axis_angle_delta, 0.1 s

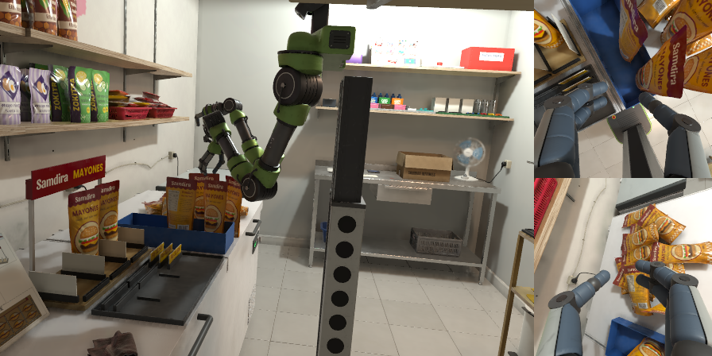R 587 -530 1353, 49 -60 -63, -87 -26 -43, 35, tips 0 -27 145, 12 25 146, -12 25 147. L 449 -147 1192, 33 -17 -93, -53 -85 -4, 44, tips 0 31 146, 12 -29 146, -12 -30 146. Base. Camera 12 1570 1477, 11 -98 -17, -99 -12 6

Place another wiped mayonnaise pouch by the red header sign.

right position: 0.0 0.1 0.0; gripper: 3.6; thumb: 0.0 0.0 0.0; index: 0.0 0.1 0.0; middle: 0.0 0.1 0.0
left position: 0.0 0.1 0.0; gripper: 4.4; thumb: 0.0 0.0 0.0; index: 0.0 0.0 0.0; middle: 0.0 0.0 0.0
base: 0.0 -4.0 0.0
